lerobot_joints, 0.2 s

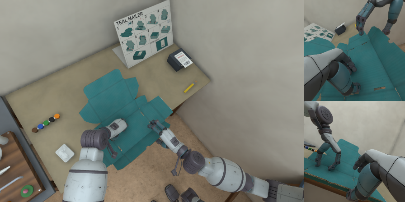R joints -6 20 -27 121 -50 -36 68, 523 -83 68, 66 12 -75, 75 -8 65, 75, tips 20 9 153, 30 103 154, 6 104 155. L joints 48 33 -53 90 70 -60 -38, 641 61 23, -1 0 -100, -27 96 0, 41, tips 22 -28 153, 30 -89 155, 5 -89 155. Torso joints 551. Base. Camera 456 173 950, 22 -37 -90, -62 -76 16
{"right_j1.pos": -5.7, "right_j2.pos": 19.6, "right_j3.pos": -27.3, "right_j4.pos": 121.0, "right_j5.pos": -49.7, "right_j6.pos": -35.7, "right_j7.pos": 68.2, "right_grip.pos": 63, "right_thumb_x.pos": 20.1, "right_thumb_y.pos": 8.5, "right_thumb_z.pos": 153.2, "right_index_x.pos": 29.9, "right_index_y.pos": 103.2, "right_index_z.pos": 154.5, "right_middle_x.pos": 5.7, "right_middle_y.pos": 104.1, "right_middle_z.pos": 154.8, "left_j1.pos": 47.9, "left_j2.pos": 33.5, "left_j3.pos": -52.9, "left_j4.pos": 89.9, "left_j5.pos": 70.4, "left_j6.pos": -60.3, "left_j7.pos": -38.1, "left_grip.pos": 34, "left_thumb_x.pos": 21.7, "left_thumb_y.pos": -27.8, "left_thumb_z.pos": 153.3, "left_index_x.pos": 29.7, "left_index_y.pos": -88.7, "left_index_z.pos": 154.6, "left_middle_x.pos": 5.2, "left_middle_y.pos": -88.9, "left_middle_z.pos": 154.7, "t1.pos": 550.5, "forward.pos": 0.0, "left.pos": 0.0, "turn_left.pos": 0.0}

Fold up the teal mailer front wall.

{"right_j1.pos": 3.2, "right_j2.pos": 24.7, "right_j3.pos": -31.0, "right_j4.pos": 123.8, "right_j5.pos": -28.6, "right_j6.pos": -49.1, "right_j7.pos": 57.2, "right_grip.pos": 50, "right_thumb_x.pos": 20.9, "right_thumb_y.pos": 14.9, "right_thumb_z.pos": 153.3, "right_index_x.pos": 29.9, "right_index_y.pos": 103.6, "right_index_z.pos": 154.5, "right_middle_x.pos": 5.8, "right_middle_y.pos": 104.8, "right_middle_z.pos": 154.7, "left_j1.pos": 47.7, "left_j2.pos": 33.3, "left_j3.pos": -53.1, "left_j4.pos": 89.2, "left_j5.pos": 69.9, "left_j6.pos": -59.9, "left_j7.pos": -38.4, "left_grip.pos": 35, "left_thumb_x.pos": 22.3, "left_thumb_y.pos": -28.0, "left_thumb_z.pos": 153.3, "left_index_x.pos": 29.8, "left_index_y.pos": -91.1, "left_index_z.pos": 155.3, "left_middle_x.pos": 4.9, "left_middle_y.pos": -90.4, "left_middle_z.pos": 155.4, "t1.pos": 549.2, "forward.pos": 0.0, "left.pos": -0.1, "turn_left.pos": 0.0}
